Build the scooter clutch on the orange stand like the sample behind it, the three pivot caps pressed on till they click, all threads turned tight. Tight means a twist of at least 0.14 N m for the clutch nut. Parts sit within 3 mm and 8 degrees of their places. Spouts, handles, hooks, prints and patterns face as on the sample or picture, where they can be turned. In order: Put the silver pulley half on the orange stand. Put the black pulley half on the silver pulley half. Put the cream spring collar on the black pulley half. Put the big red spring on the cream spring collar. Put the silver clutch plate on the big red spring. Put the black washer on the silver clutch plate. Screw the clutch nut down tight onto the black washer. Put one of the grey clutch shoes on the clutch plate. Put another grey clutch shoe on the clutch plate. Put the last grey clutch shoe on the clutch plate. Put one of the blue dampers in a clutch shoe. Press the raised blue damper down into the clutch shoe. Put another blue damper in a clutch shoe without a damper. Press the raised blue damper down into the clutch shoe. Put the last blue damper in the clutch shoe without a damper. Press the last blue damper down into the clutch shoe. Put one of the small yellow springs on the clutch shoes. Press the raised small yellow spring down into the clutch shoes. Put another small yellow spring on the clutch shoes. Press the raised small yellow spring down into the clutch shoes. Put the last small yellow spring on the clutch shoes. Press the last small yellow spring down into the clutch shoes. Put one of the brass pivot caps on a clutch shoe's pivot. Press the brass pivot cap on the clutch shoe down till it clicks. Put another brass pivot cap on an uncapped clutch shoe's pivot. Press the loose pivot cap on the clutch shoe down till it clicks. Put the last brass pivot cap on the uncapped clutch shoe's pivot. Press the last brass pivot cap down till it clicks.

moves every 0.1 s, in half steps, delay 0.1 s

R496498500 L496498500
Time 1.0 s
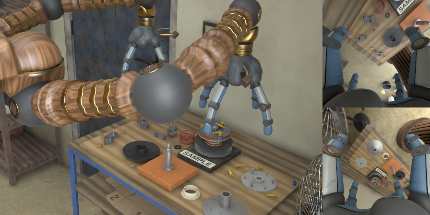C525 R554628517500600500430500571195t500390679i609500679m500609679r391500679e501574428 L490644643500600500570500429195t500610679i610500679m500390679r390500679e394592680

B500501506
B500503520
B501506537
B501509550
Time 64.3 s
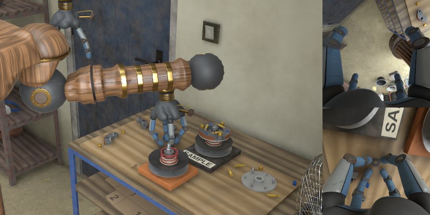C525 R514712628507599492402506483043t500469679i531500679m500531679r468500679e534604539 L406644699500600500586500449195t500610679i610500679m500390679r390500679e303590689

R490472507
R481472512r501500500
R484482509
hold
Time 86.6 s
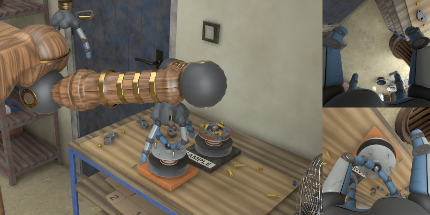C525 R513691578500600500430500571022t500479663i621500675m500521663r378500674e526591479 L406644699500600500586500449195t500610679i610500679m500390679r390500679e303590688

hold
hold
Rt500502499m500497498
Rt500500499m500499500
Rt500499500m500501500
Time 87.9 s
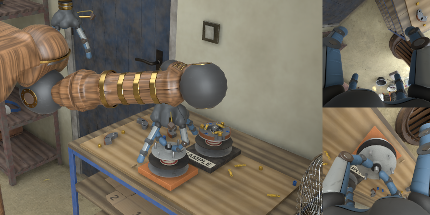C525 R513692578500600500430500571031t500475663i640500662m500525663r359500662e526591479 L406644699500600500586500449195t500610679i610500679m500390679r390500679e303590688

Rr497500497
hold
R496490502
R497476508500498500500r499500499e501484513
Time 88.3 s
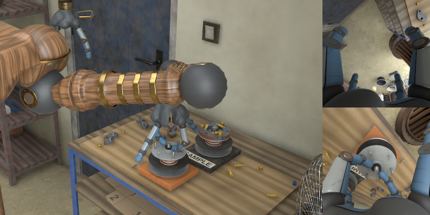C525 R513691578500600500430500571031t500475663i646500658m500525663r355500658e526591479 L406644699500600500586500449195t500610679i610500679m500390679r390500679e303590688

R494468527500494500500t500501500m500498499r499500500e507480527
R490464552500490500500t500504498i498500502m500494496r503500503e517484554
R485472576500484500500t500501500i500501500m500498499r500500501e525496583
R484484596500480500500t500504498i498500502m500494497r505500504e529506603
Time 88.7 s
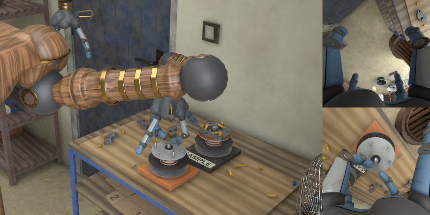C525 R512685587500600500426500567026t500477662i645500658m500522661r355500659e529587490 L405644699500600500586500449195t500610679i610500679m500390679r390500679e303590688

R484496605500480500500t500500501i501500499m500501501r499500499e527514615
R482502606500480500500m500502502r498500498e522518617
R481508604502478499500r495500496e515522616
R481512604502478499500t500499501i502500498r495500496e509524612
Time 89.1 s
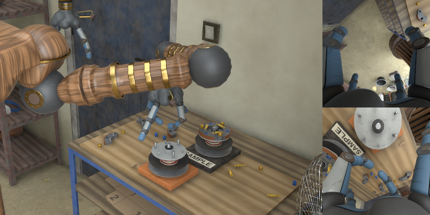C525 R509685610499600500416500554025t500478662i644500659m500522662r358500661e533590514 L406644699500600500586500449195t500610679i610500679m500390679r390500679e303590688

R481516604502480499500e503528610
R483518603502480499500e497532610
R483520603503478497500e492534608
R483524603504478498500r498500498e486532604
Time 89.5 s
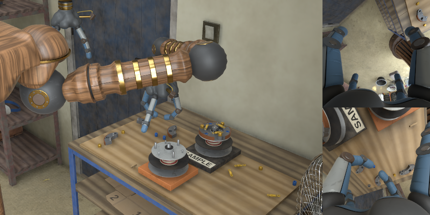C525 R505689633499600499408500540026t500477663i644500659m500523662r356500659e533596538 L406644699500600500586500449195t500610679i610500679m500390679r390500679e303590688

R485526602502480499500
R486528600502480499500
R486530600504480498500e470536598
R486534600503480497500e463532596
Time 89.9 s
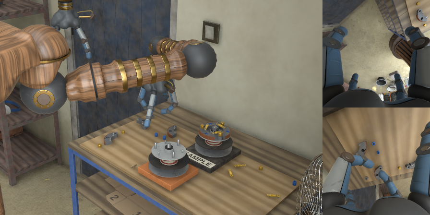C525 R502695656499600499403499524027t500477663i644500659m500523662r356500659e528604560 L405644699500600500586500449195t500610679i610500679m500390679r390500679e303590688

R485536598503480497500r497500497e458542596
R485538598504480498500e453544594
R488540588504482498500e452542586
R489544576504484498500e452546575
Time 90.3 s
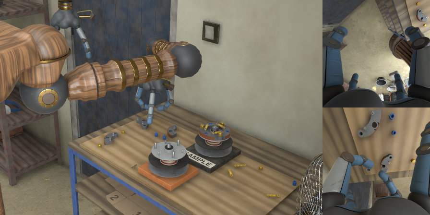C525 R498703679499600499400499509027t500477663i644500659m500523662r356500660e518612580 L405644699500600500586500449195t500610679i610500679m500390679r390500679e303590688

R494540557504488498500e460538554
R498534531
R501520513504498498500
R501510502
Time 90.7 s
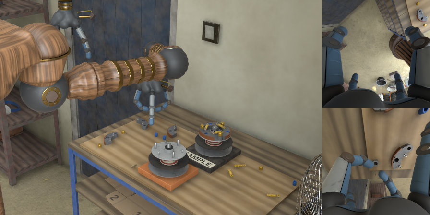C525 R497712690499600500400499501027t500477663i644500659m500523662r356500660e512618588 L405644699500600500586500449195t500610679i610500679m500390679r390500679e303590688

hold
hold
hold
hold
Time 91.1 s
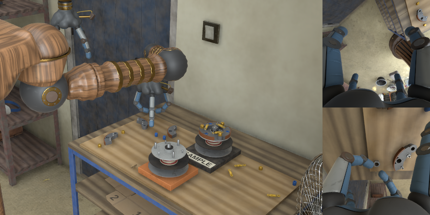C525 R497713690500600501400500501027t500477663i644500659m500523662r356500660e512618588 L405644699500600500586500449195t500610679i610500679m500390679r390500679e303590688

hold
R500498496
hold
hold
hold
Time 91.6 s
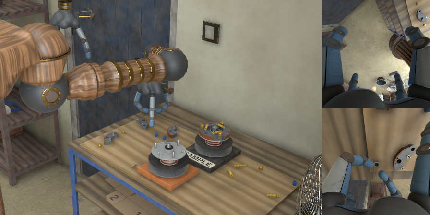C525 R497713690500600501400500501027t500477663i644500659m500523662r356500660e512618588 L405644699500600500586500449195t500610679i610500679m500390679r390500679e303590688

R499498498500498500500
R499500498499494498500
R499504498497490499500
R500506496498488501500
R500506496500488500500
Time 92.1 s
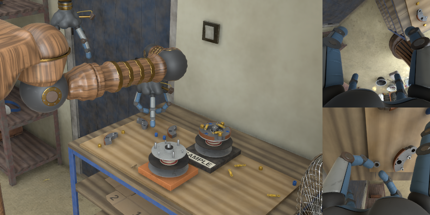C525 R497713690500600500400500495027t500477663i644500659m500523662r356500660e511619589 L405644699500600500586500449195t500610679i610500679m500390679r390500679e303590688

R500508496500488500500
R498512496500488500500
R499516498500490500500
R499516498
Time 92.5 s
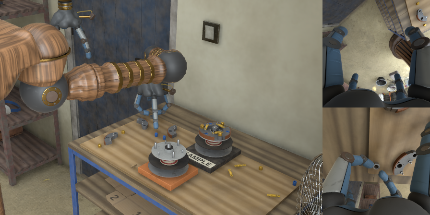C525 R497716690500600500401500486027t500477663i644500659m500523662r356500660e511621589 L405644699500600500586500449195t500610679i610500679m500390679r390500679e303590688

R499514498
hold
hold
Rt500503500i502500498m500498500r498500498
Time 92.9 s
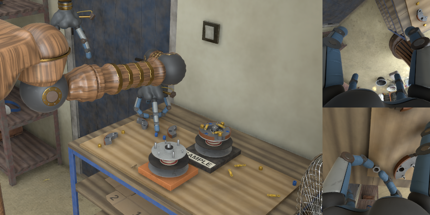C525 R497719690500600499401500485027t500477663i644500659m500523662r356500660e511622589 L405644699500600500586500449195t500610679i610500679m500390679r390500679e303590688

Rt500505500m500495500
Rt500505500
Rt500505500m500495500r497500497
Rt500505500m500495500
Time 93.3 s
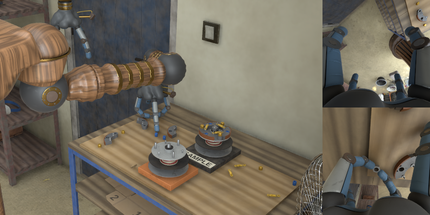C525 R497719690500600499401500485017t500482663i643500660m500519663r358500661e511622589 L405644699500600500586500449195t500610679i610500679m500390679r390500679e303590688

Rt500502498i502500498m500497498r497500497
Rt500503496i499500501m500494495r500499500
Rt500505494i495500504m500491492r504500504
Rt500505496i492500506m500492494r507500506
Rt500505497i491500507m500492495r508500506
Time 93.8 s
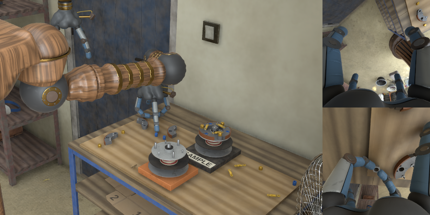C525 R497719690500600499401500485015t500483662i640500663m500518662r361500664e511622589 L405644699500600500586500449195t500610679i610500679m500390679r390500679e303590688

Ri492500506r508500506
Ri492500505r507500505
Ri495500504
R499498498i495500503r502500501
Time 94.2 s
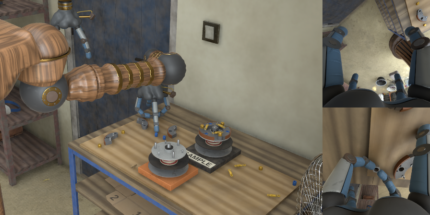C525 R497718689500600499401500485015t500483662i633500668m500518662r370500670e511622589 L405644699500600500586500449195t500610679i610500679m500390679r390500679e303590688

R499490498i492500505e497494503
R500476496i493500504r501500501e500486504
R502462480502494499500i493500504r504500502e513480486
R506452458500486500500i495500503e525474467
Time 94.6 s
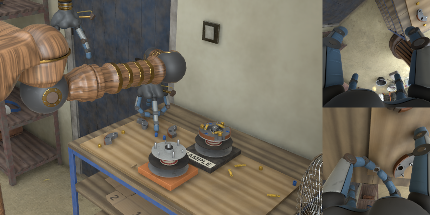C525 R497715689500600499401500485015t500483662i626500672m500518662r371500671e513618587 L405644699500600500586500449195t500610679i610500679m500390679r390500679e303590688

R511448434501480502500i495500503r502500501e539468449
R512450416501474502500i496500502r503500502
R513456408498470501500r504500502
R512460406498470501500r503500502
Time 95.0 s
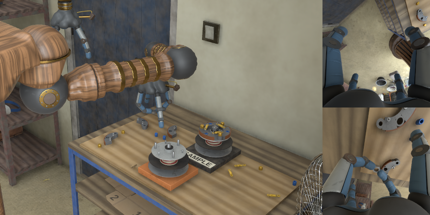C525 R499705674501600500405501468015t500483662i621500675m500518662r376500674e523610572 L405644699500600500586500449195t500610679i610500679m500390679r390500679e303590688

R514462405498470501500i498500501e535474424
R513464403498468501500r501500500e532474421
R513466403499468503500i498500501r500500499e527472417
R514468400499470503500
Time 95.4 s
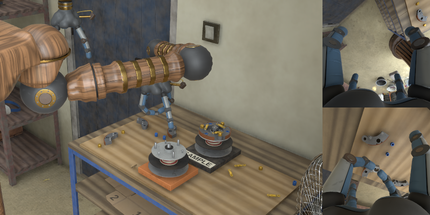C525 R502697656501600500414501449015t500483662i619500676m500518662r378500675e529605557 L405644699500600500586500449195t500610679i610500679m500390679r390500679e303590688

R514468400496468502500r503500501
R514470400496468502500i499500500r505500502
R513472403498468501500e512482410
R514474400498468501500e506480413
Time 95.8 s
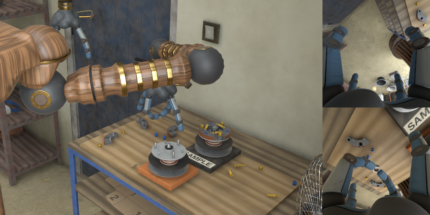C525 R506690632500600500431501428015t500483662i618500677m500518662r382500676e534598530 L405644699500600500586500449195t500610679i610500679m500390679r390500679e303590688

R514474400498468501500i498500501r502500501e502480408
R512476401498468501500e497484408
R511478399498468501500e492488405
R513482399498468501500e487490403
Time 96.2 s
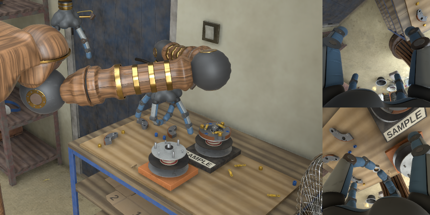C525 R509685610500600500451501413015t500483662i616500677m500518662r384500677e533594507 L405644699500600500586500449195t500610679i610500679m500390679r390500679e303590688

R514484400498468501500e482492403
R513488403498468501500e479496405
R510494411498472501500e477500416
R507502425498478501500e479506431
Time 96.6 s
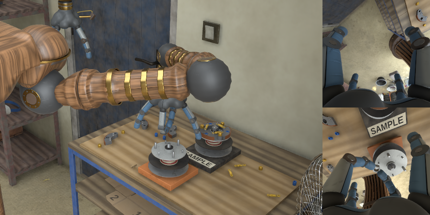C525 R512682588500600501474501403015t500483662i615500677m500518662r384500677e528592484 L406644699500600500586500449195t500610679i610500679m500390679r390500679e303590688

R505510450498484501500e486508458
R503514472498490501500
R500510489
hold
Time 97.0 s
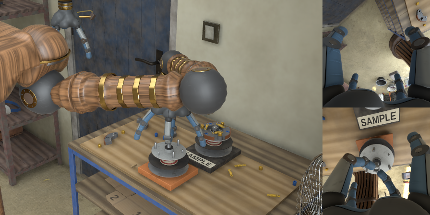C525 R513685578500600500485500401015t500483662i615500677m500518662r384500677e526594477 L406644699500600500586500449195t500610679i610500679m500390679r390500679e303590688

hold
hold
hold
hold
R496498500
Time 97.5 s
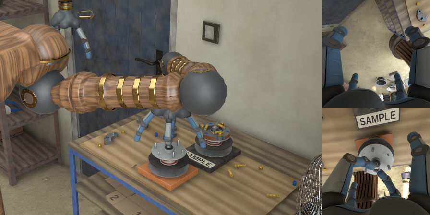C525 R513685578500600500485500401015t500483662i615500677m500518662r384500677e526594477 L406644699500600500586500449195t500610679i610500679m500390679r390500679e303590688

hold
hold
hold
R496502500
R496506500501500497500
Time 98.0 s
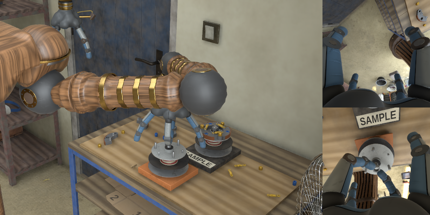C525 R513685578500600500485500401015t500483662i615500677m500518662r384500677e526594477 L406644699500600500586500449195t500610679i610500679m500390679r390500679e303590688

R496512500
R497514499
R498512501
R498508501
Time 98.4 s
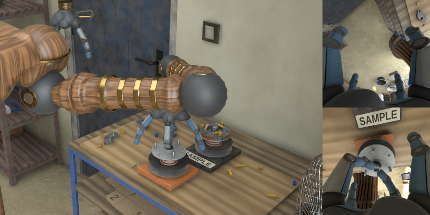C525 R513688579501600500485500401015t500483662i615500677m500518662r384500677e526596477 L406644699500600500586500449195t500610679i610500679m500390679r390500679e303590688

R497504499
hold
hold
R498500501500532500500t500509494i504500498m500485489r496500498
R498500501500566500500t500515488i505500497m500476480r495500498e503496507
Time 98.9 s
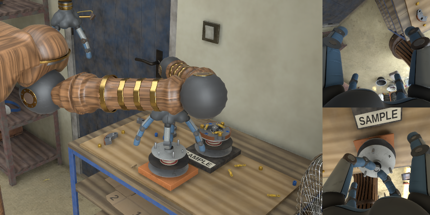C525 R513689578501600500482500402015t500483662i615500677m500518662r384500677e527597477 L406644699500600500586500449195t500610679i610500679m500390679r390500679e303590688

R497498499500582500500t500517486i503500498m500473477r498500499
R497498499500588500500i499500500r501500500e502496506
R497498499502590499500r503500501
R497498499502590499500i497500501r502500501e502500504
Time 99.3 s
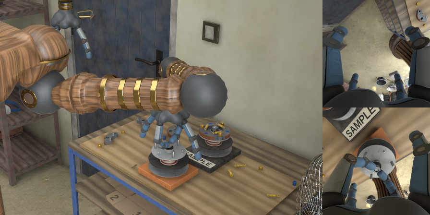C525 R513689578500600500427500432014t500484662i618500676m500518662r382500676e526596477 L406644699500600500586500449195t500610679i610500679m500390679r390500679e303590688

R498498501500590500500i498500501e504496509
R498498501500590500500
R496498502500592500500e503496507
R496498502500592500500
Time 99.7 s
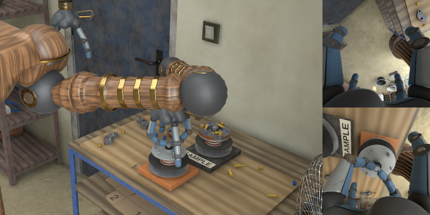C525 R513689578501600500400501495014t500484662i616500677m500518662r384500677e526595478 L406644699500600500586500449195t500610679i610500679m500390679r390500679e303590689

R496498502500590500500e503496507
R496498502502590499500
R496498502502590499500e502496510
R498498501500590500500
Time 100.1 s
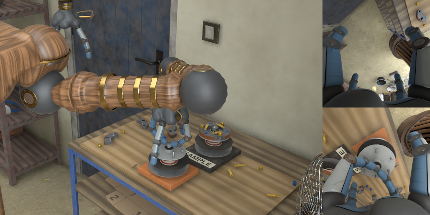C525 R513689578501600500416501554014t500484662i616500677m500518662r384500677e526594478 L406644699500600500586500449195t500610679i610500679m500390679r390500679e303590688

R498498501501590502500e501494508
R498498501503592501500
R499498503502592499500
R499498503500590500500e504498509
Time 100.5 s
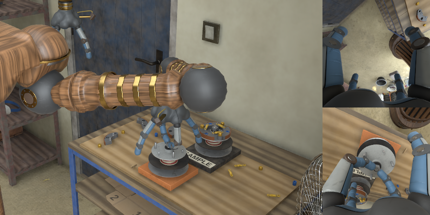C525 R513689578500600500471500596014t500484662i616500677m500517662r384500677e526593478 L406644699500600500586500449195t500610679i610500679m500390679r390500679e303591688

R499498503500590500500
R499498503500590500500e503494512
R499498503502590499500
R499498503502592499500e502494504
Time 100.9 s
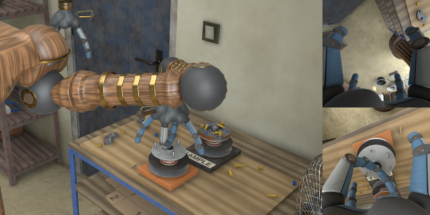C525 R513689578500600500547500588014t500484662i616500677m500517662r384500677e526591478 L406644699500600500586500449195t500610679i610500679m500390679r390500679e303590688

R498498501502592499500
R499498503500590500500e503494507
R499498503500590500500
R498498501502590499500
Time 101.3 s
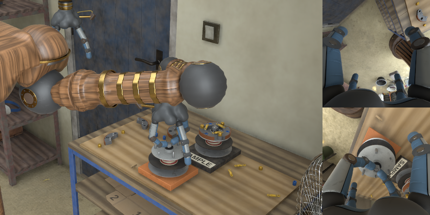C525 R513689578500600500593500536014t500484662i616500677m500517662r384500677e526590479 L406644699500600500586500449195t500610679i610500679m500390679r390500679e303590688

R498498501502590499500e501496506
R500498500502590499500t500516487r501500500
R500498500500586500500t500508494m500486490e502494510
R500498500500578500500t500499500m500499500r499500500
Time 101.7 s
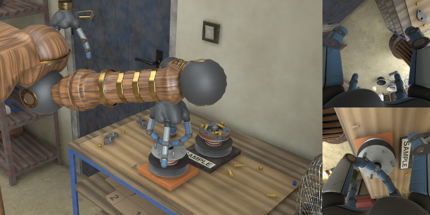C525 R513689578500600500595500468014t500484662i616500677m500517662r384500677e526589479 L406644699500600500586500449195t500610679i610500679m500390679r390500679e303590688

R498498501502552499500m500501500r499500500
R498500501502522499500t500498500m500502500
Rt500498499m500502499
Rm500502500
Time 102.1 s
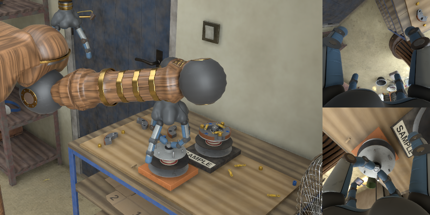C525 R513689579500600500580500439018t500481662i616500677m500519662r383500677e526589479 L406644699500600500586500449195t500610679i610500679m500390679r390500679e303590688

R497498499t500498500m501502500
R497496499500478500500t500499500e501496508
R497496497500448500500t500499501i514500493m500501500r486500492
R497496499500426500500t500499501i521500488r481500489
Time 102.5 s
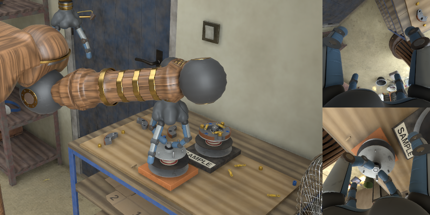C525 R513689579500600500590500456022t500479662i618500676m500521662r381500676e525588479 L406644699500600500586500449195t500610679i610500679m500390679r390500679e303590688

R497498499499412498500i520500488r480500488e504506505
R497498499499408498500i516500489r483500488
R497498499498408501500i510500492
R497498499498408501500i506500495e505508507
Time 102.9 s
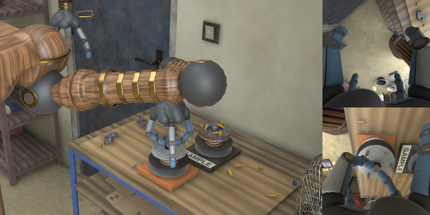C525 R513689578500600500597500523023t500479663i642500661m500521662r358500661e526591479 L406644699500600500586500449195t500610679i610500679m500390679r390500679e303590688

R497498499500408500500i503500497r497500497
R497498499499408498500i503500498r498500498e504508505
R497500499499408498500i502500498r498500498e504506509
R497498499500408500500
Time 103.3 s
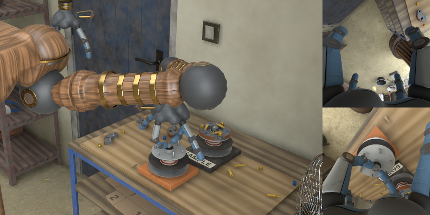C525 R513689578501600500558500581023t500479663i645500658m500521662r355500658e526591478 L406644699500600500586500449195t500610679i610500679m500390679r390500679e303590688

R497498499500408500500m500500501e502506506
R497498499500410500500
R497498499499410498500e503502507
R497498499499408498500
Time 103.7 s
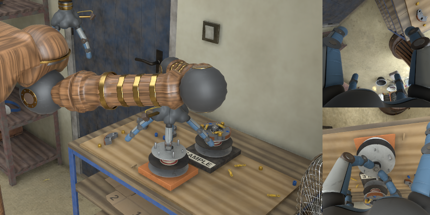C525 R513689578500600500491500600023t500479663i645500658m500522663r355500658e526593478 L406644699500600500586500449195t500610679i610500679m500390679r390500679e303590688

R496498500500408500500
R498498501500408500500e503504507
R498498501499408498500
R497498499499408498500
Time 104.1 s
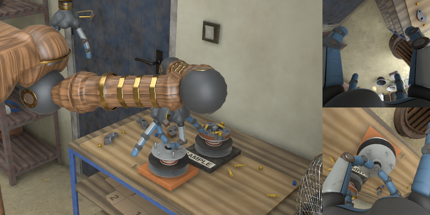C525 R513689579500600500428500569023t500479663i645500658m500522663r355500658e526594478 L406644699500600500586500449195t500610679i610500679m500390679r390500679e303590688

R496498500500408500500e503508503
R497498499500408500500
R497498499499408498500e503502507
R497498499499410498500
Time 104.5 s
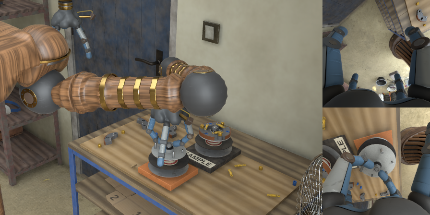C525 R513689579500600500400500505023t500479663i645500658m500522663r355500658e526595478 L406644699500600500586500449195t500610679i610500679m500390679r390500679e303591688

R497496499500410500500e502504506
R497498499500408500500
R497498499499408498500e504506505
R497498499499408498500
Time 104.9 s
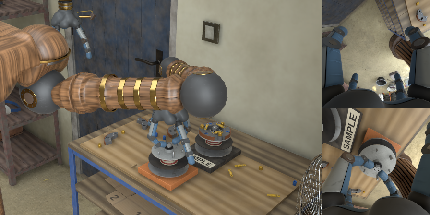C525 R513689579500600500421500438023t500479663i645500658m500522663r355500658e526596477 L406644699500600500586500449195t500610679i610500679m500390679r390500679e303590688

R497498499500408500500e502502506
R497498499500412500500
R497498499500420500500
R497500499500434500500t500504500m500496499e502504506
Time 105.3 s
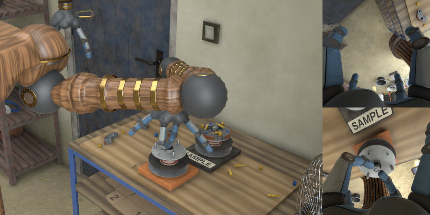C525 R513689579500600500477500403023t500479663i645500658m500522663r355500658e527597477 L406644699500600500586500449195t500610679i610500679m500390679r390500679e303590688

R497500499500466500500t500505500m500494499
R497498499500492500500t500505500m500495500
Rt500501499m500499499
Rt500507494i496500503m500487491r504500503
